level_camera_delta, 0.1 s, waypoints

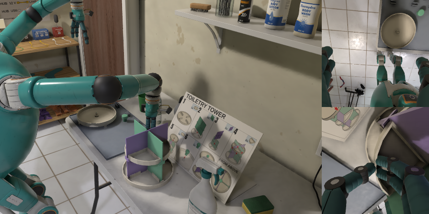R -23 696 1033, -1 99 -11, -13 -11 -99, 0, tips 0 -8 144, 12 7 146, -12 7 146. L -406 407 1474, 0 100 0, 61 0 -79, 126, tips 0 75 145, 12 -74 147, -12 -74 147. Base. Camera 1571, 1 48 88, 100 -2 0

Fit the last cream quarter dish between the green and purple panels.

R500499500500501500506t500495500i500505500m500505500 L500500500500500499500 B500500500
